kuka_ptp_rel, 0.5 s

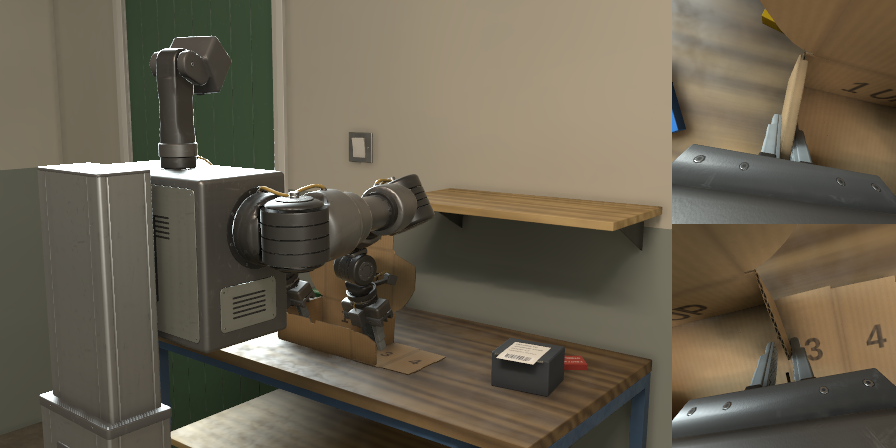R joints 92 -8 -117 72 -61 -11 -9, 607 20 19, 36 0 -93, 0 -100 0, 20. L joints 95 33 -122 102 -49 -27 -26, 608 257 28, 47 0 -88, 0 -100 0, 9. Torso joints 701. Base. Camera -758 -1097 598, 73 66 -17, 67 -74 -1

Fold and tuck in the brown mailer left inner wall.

R: PTP_REL {A1 1.38, A2 3.72, A3 2.41, A4 4.97, A5 4.08, A6 -4.01, A7 1.16}
R: GRIP(45.8)
L: PTP_REL {A1 -0.79, A2 -0.23, A3 -0.07, A4 -0.93, A5 0.73, A6 -0.08, A7 -0.72}
L: GRIP(7.8)
